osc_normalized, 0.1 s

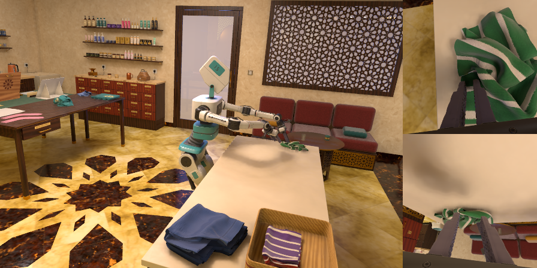R 650 17 108, 44 63 -64, -82 57 0, 40. L 755 271 18, 48 -3 -88, -6 -100 0, 14. Base. Camera 628 -2376 857, -24 92 -30, 96 27 5

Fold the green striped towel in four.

[0.000, 0.000, 0.000, 0.000, 0.000, 0.000, 0.38, -0.010, -0.002, 0.027, -0.001, 0.015, 0.000, 0.54, 0.000, 0.000, 0.000]
